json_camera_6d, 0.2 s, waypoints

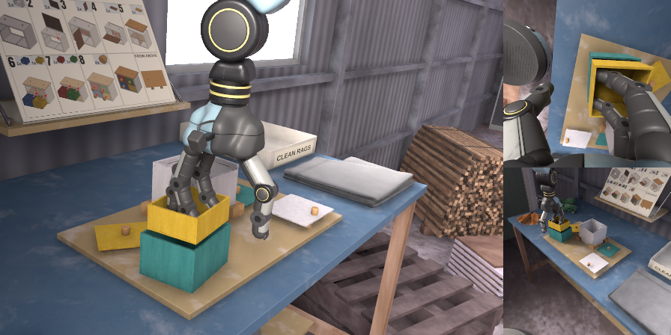R -53 70 733, -12 94 33, -90 -24 37, 133, tips 0 -74 176, 30 19 178, 0 83 179, -30 19 178. Camera 1246, 10 -94 -33
{"arm": {"position": [-0.053, 0.070, 0.733], "rotation": [-0.423, 0.257, -0.869, -0.899, -0.241, 0.367], "gripper": 0.133, "thumb": [0.000, -0.074, 0.176], "index": [0.030, 0.019, 0.178], "middle": [0.000, 0.083, 0.179], "ring": [-0.030, 0.019, 0.178]}}

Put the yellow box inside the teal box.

{"arm": {"position": [-0.054, 0.072, 0.735], "rotation": [-0.423, 0.258, -0.868, -0.897, -0.252, 0.362], "gripper": 0.149, "thumb": [0.000, -0.073, 0.176], "index": [0.030, 0.011, 0.175], "middle": [0.000, 0.099, 0.173], "ring": [-0.030, 0.011, 0.175]}}
